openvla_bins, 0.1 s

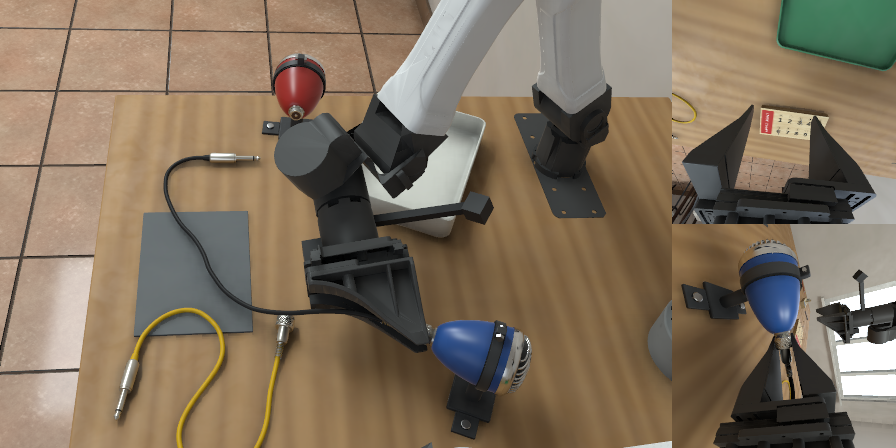R 77 105 709, 18 86 -47, -1 -48 -88, 18. L 33 291 486, -8 65 76, 12 76 -64, 75. Camera 663, 9 -67 -74

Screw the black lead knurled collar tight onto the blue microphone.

128 128 128 142 133 125 49 128 128 128 128 128 128 255
